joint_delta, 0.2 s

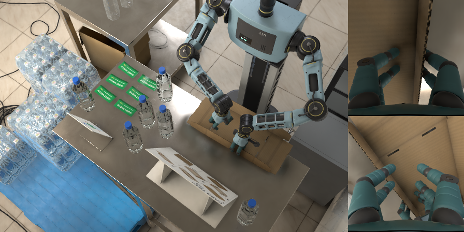R joints 65 5 -83 77 67 -92 -82, 434 37 93, -6 -4 -100, -89 46 4, 36, tips 18 -25 131, 19 27 131, -19 27 131, -19 -30 131. L joints 67 43 -98 98 -119 65 62, 468 173 20, 14 0 -99, 99 -2 14, 31, tips 19 28 131, 19 -19 130, -19 -19 130, -19 29 132. Torso joints 816. Base. Camera 1236 439 1840, -35 -31 -88, -59 81 -5

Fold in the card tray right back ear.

R514520556400529462621490t500505500i500494500m500494500r500505500 L496497497495495496501497t500497499i500500500m500499500r500495499 B500500500
